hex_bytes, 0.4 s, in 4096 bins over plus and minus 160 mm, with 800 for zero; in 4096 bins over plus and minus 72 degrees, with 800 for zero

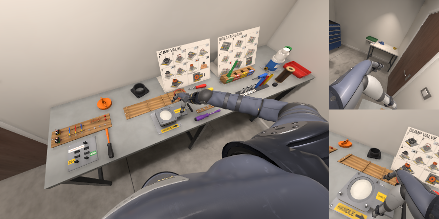R 77 639 432, -33 93 -14, -39 0 92, 94, tips 15 -9 124, 23 98 127, 6 102 125, -10 40 66, -22 39 60. L -506 153 99, -65 54 53, 63 0 78, 96, tips 15 12 123, 21 -106 124, 4 -106 125, -13 -107 122, -28 -104 102. Base. Head -22 57. Camera 1615, 0 84 54, 100 0 0

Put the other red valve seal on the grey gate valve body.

6D19846F77296C77DF4877FD8BE8047F978A7FE800726801800800800800800800800800800800800800000800800800800800800800800800800800800800800800800800800800800
